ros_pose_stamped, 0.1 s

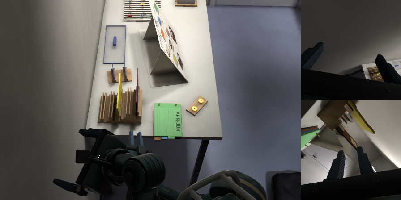R 500 -283 124, 60 -80 -3, 71 52 47, 27. L 411 91 651, 85 4 -52, 16 -97 17, 110. Base. Camera 99 300 1331, 29 -51 -81, -86 -51 1
right_pose: {position: {x: 0.4998, y: -0.2833, z: 0.1241}, orientation: {x: 0.467, y: 0.543, z: -0.152, w: 0.681}}
right_gripper: {position: 0.0266}
left_pose: {position: {x: 0.4108, y: 0.0914, z: 0.6509}, orientation: {x: 0.866, y: 0.111, z: 0.486, w: 0.038}}
left_gripper: {position: 0.1100}
base: {forward: 0.0000, left: 0.0000, turn_left: 0.000}

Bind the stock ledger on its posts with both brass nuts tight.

right_pose: {position: {x: 0.5599, y: -0.2797, z: 0.1168}, orientation: {x: 0.382, y: 0.597, z: -0.287, w: 0.645}}
left_pose: {position: {x: 0.4110, y: 0.0912, z: 0.6509}, orientation: {x: 0.866, y: 0.111, z: 0.486, w: 0.038}}
